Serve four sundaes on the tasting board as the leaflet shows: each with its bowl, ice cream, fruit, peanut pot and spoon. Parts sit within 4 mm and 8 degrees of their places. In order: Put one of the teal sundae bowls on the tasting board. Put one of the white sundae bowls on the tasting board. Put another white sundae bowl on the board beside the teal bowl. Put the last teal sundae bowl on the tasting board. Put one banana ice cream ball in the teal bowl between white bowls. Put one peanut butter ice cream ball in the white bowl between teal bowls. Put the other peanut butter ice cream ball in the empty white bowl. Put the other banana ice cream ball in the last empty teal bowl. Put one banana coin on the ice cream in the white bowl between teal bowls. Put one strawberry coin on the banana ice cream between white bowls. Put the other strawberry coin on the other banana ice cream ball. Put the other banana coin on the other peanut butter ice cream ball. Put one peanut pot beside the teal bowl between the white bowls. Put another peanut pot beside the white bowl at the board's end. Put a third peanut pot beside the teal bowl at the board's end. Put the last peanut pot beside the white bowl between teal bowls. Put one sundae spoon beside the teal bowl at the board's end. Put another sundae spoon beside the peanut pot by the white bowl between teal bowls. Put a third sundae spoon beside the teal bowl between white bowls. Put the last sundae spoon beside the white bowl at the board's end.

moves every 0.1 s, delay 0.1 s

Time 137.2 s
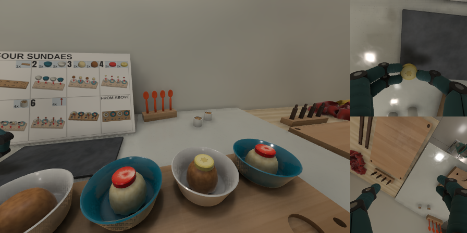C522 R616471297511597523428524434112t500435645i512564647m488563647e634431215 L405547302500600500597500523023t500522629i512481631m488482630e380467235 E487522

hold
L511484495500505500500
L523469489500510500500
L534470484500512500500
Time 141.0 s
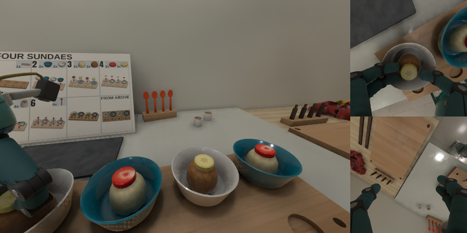C522 R616471297511597523428524434112t500435645i512564647m488563647e634431215 L456539278501600500596499470033t500526629i512475631m488476631e390463248 E487522

L500490500
L500484500
L500482500
L500488500
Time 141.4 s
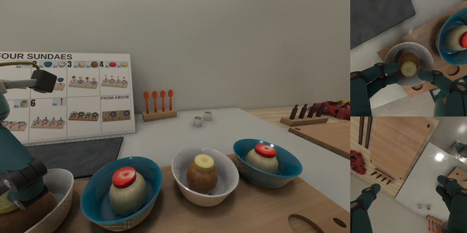C522 R616471297511597523428524434112t500435645i512564647m488563647e634431215 L456534278501600500595499470033t500525629i512475631m488476631e389460247 E487522

hold
hold
hold
E509500
E532500
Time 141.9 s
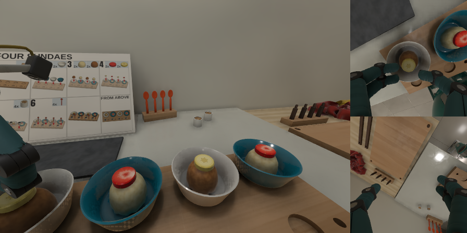C522 R616471297511597523428524435112t500435645i512564647m488563647e634431215 L456532278501600500595499470033t500525629i512475631m488476631e389460247 E487522

E564500
E591500
E602500
E593500
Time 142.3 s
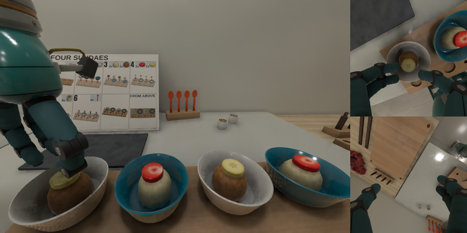C522 R630471263517597519413524457112t500435645i512564647m488563647e625431180 L471532289501600500584499445033t500525629i512475631m488476631e399460278 E503522

E565500
hold
hold
hold
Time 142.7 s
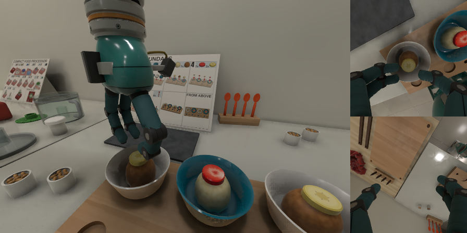C522 R635471227522597513404524482112t500435645i512564647m488563647e607431148 L489532296501600500565499424033t500525629i512475631m488476631e416460305 E519522

hold
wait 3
Lt500503504i500497503m500497503
Lt500514512i500485512m500484512
Lt500532517i500467516m500466517
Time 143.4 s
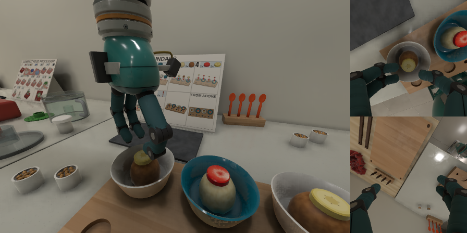C522 R635471226522597513404524483112t500435645i512564647m488563647e606431147 L489532296500600500565499424036t500527632i512474633m488474633e416460305 E519522

Lt500541513i500458512m500457512
Li500470505m500470505
Lt500520499
Lt500509498i500493499m500493499
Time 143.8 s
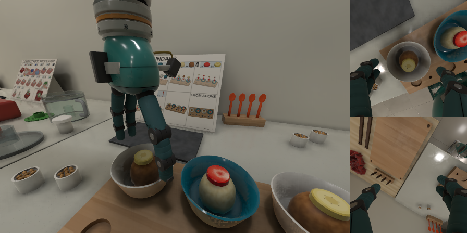C522 R635471226522597513404524483112t500435645i512564647m488563647e606431147 L489532296500600500565499424126t500573646i512429647m488429647e416460305 E519522

hold
Lt500500499i500500499m500500499
L489495501499499501500t500490500i500510500m500510500
L474489503498497503500t500488500i500511500m500511500
L462489504496494504500t500489499i500511499m500511499
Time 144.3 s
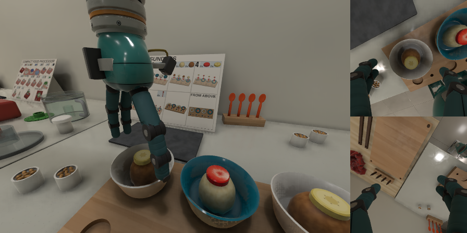C522 R635471226522597513404524483112t500435645i512564647m488563647e606431147 L484530296499600498566500425113t500566646i512436647m488436647e411458303 E519522

L456494505494491506500t500492499i500510499m500510499
L454499505493491507500t500494500i500511500m500511500e469494483
L454503505493491507500t500495500i500512500m500512500e471495482
L458511505494491506500t500494500i500512500m500513500
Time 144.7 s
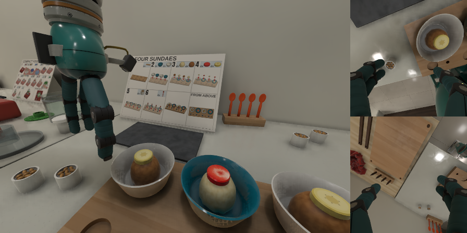C522 R635471226522597513404524483112t500435645i512564647m488563647e606431148 L464528298491599488576499435092t500557646i512448647m488448647e397455295 E519522

L462519505495492506500t500493500i500512500m500512500
L472527503495494505500t500492500i500512500m500512500
L485530503496496503500t500491500i500511500m500511500
L494522501498498502500t500491500i500505500m500505500
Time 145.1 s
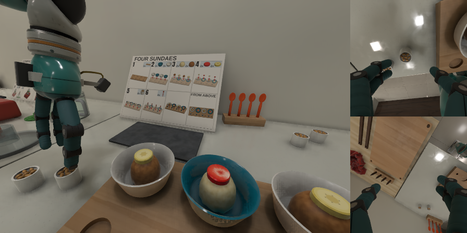C522 R635471226522597513404524483112t500435645i512564647m488563647e606431148 L452537299486597480582500442072t500550646i512461647m488461647e391458292 E519522

L498509500t500491500i500505500m500504500
L500501500t500491500
Lt500500499i500502500
Lt500497499i500505499m500505499
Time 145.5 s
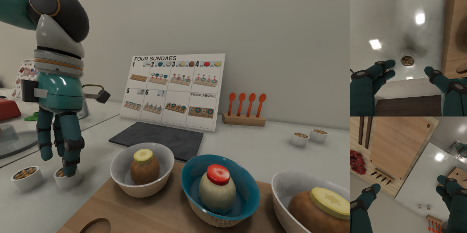C522 R635471226522597513404524483112t500435645i512564647m488563647e606431148 L451541300485597479582500443056t500540645i512467647m488466647e391461293 E519522

Lt500495500i500501500m500501500
L500506500t500496500i500502500m500502500
L500514499500500499500t500499500i500498500m500499500
L500516499t500498500m500499500
L500514500
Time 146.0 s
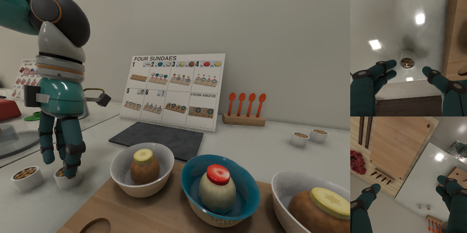C522 R635471226522597513404524483112t500435645i512564647m488563647e606431148 L451544299485597479582500443051t500536645i512468646m488468646e392462293 E519522

L500511500
L500509500
L500505500
L500502500
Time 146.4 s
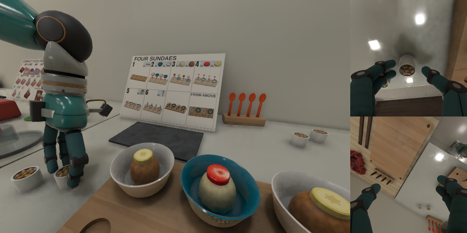C522 R635471226522597513404524483112t500435645i512564647m488563647e606431148 L451550299486597479582500443050t500535645i512467646m488467646e392465294 E519522

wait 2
Lt500499500i500501500m500501500
Lt500495500i500505500m500505500
hold
Lt500495500i500505500m500505500
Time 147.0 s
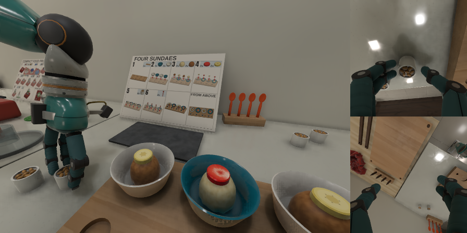C522 R635471226522597513404524483112t500435645i512564647m488563647e606431148 L451550299486597479582500443044t500531645i512470646m488470646e392465294 E519522

Lt500495500i500505500m500505500
Lt500495500i500504500m500505500
Lt500495500i500504500m500504500
Lt500495500i500504500m500504500
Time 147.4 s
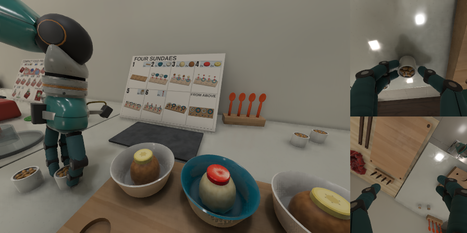C522 R635471226522597513404524483112t500435645i512564647m488563647e606431148 L451550299486597479582500443034t500526645i512474646m488475646e392465294 E519522

Lt500495500i500504500m500504500
Lt500501500i500499500m500504500
Lt500498500i500501500m500501500
Lt500494498i500504499m500503499
Lt500491497i500506498m500504498
Lm500505498
